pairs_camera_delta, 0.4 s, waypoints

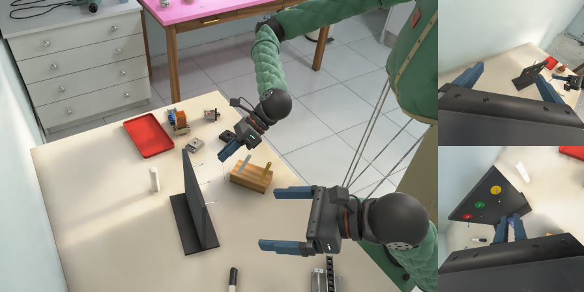R 11 28 1080, -70 68 21, -7 -36 93, 13. L 101 133 698, -88 7 47, 32 -66 69, 110. Camera 939, 2 -72 -70

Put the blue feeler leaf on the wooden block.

R: position x=+45 y=-10 z=+39 rotation rx=-28.4 ry=+28.4 rz=-1.7 grip=-4 | L: position x=+0 y=+0 z=+0
